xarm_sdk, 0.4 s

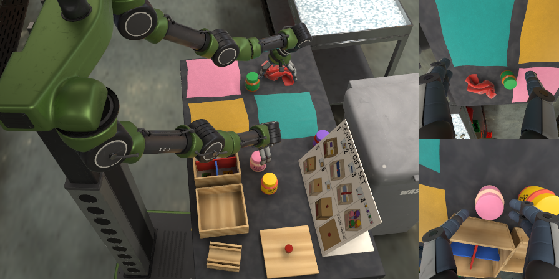R 465 203 96, 0 0 -100, 48 -88 0, 71, tips 0 -45 146, 12 43 147, -12 43 147. L 540 520 211, 0 0 -100, -100 0 0, 126, tips 0 75 145, 12 -74 147, -12 -74 147. Base. Camera 429 -766 1566, -9 57 -81, 100 7 -7
right.set_servo_cartesian([464.8, 202.9, 96.1, -180.0, 0.1, 28.8])
right.set_gripper_position(481)
right.move_thumb(0.0, -45.1, 145.6)
right.move_index(11.5, 43.4, 146.7)
right.move_middle(-11.5, 43.4, 146.8)
left.set_servo_cartesian([540.3, 519.8, 210.7, 179.9, -0.1, -90.0])
left.set_gripper_position(850)
left.move_thumb(0.0, 75.2, 145.4)
left.move_index(11.5, -74.1, 146.5)
left.move_middle(-11.5, -74.1, 146.5)
base.move(0.0, 0.0, 0.0)

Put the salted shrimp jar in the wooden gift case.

right.set_servo_cartesian([464.4, 202.7, 92.0, -180.0, 0.3, 22.6])
right.set_gripper_position(392)
right.move_thumb(0.0, -34.6, 144.5)
right.move_index(11.5, 34.6, 146.1)
right.move_middle(-11.5, 34.6, 146.2)
left.set_servo_cartesian([540.6, 519.9, 210.5, 179.8, 0.0, -90.0])
base.move(0.0, 0.3, 0.0)
